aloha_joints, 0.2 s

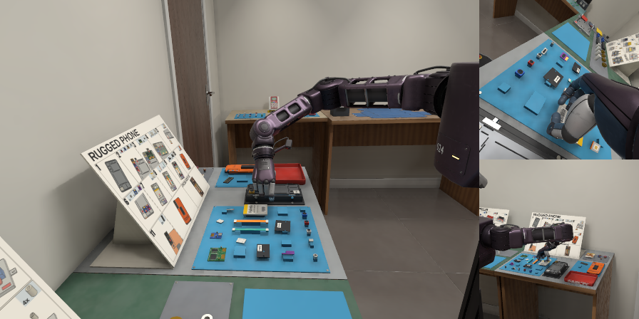R joints 89 42 -110 82 131 -56 -71, 488 -124 40, -9 -2 -100, -7 100 -1, 7, tips 14 25 90, 15 53 91, 5 37 61, -8 34 54, -18 33 49. Torso joints 617. Base. Camera 432 606 411, 18 -93 -32, -98 -18 -4
[1.549, 0.735, -1.923, 1.432, 2.283, -0.986, -1.238, 0.09, 0.014, 0.025, 0.090, 0.015, 0.053, 0.091, 0.005, 0.037, 0.061, -0.008, 0.034, 0.054, -0.018, 0.033, 0.049, 0.617, 0.000, 0.000, 0.000]

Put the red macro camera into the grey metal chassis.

[1.614, 0.770, -2.008, 1.733, 2.164, -0.769, -1.056, 0.10, 0.014, 0.025, 0.091, 0.015, 0.055, 0.092, 0.005, 0.036, 0.062, -0.008, 0.034, 0.055, -0.018, 0.033, 0.050, 0.616, 0.000, 0.000, 0.000]
